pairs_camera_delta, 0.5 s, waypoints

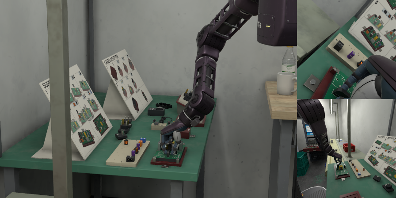R 68 177 1668, -6 97 23, -97 -11 22, 4, tips 12 26 104, 13 50 106, 6 37 53, -9 36 47, -18 35 42. Base. Camera 579, 1 -98 -22

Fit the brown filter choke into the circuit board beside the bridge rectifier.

position x=-9 y=-19 z=+0 grip=+2 thumb thumb_x=+0 thumb_y=-1 thumb_z=+0 index index_x=-1 index_y=+3 index_z=+0 middle middle_x=+0 middle_y=+0 middle_z=+4 ring ring_x=+0 ring_y=-2 ring_z=+6 little little_x=+1 little_y=-3 little_z=+6 | base forward=+0 left=+0 turn_left=+0.0
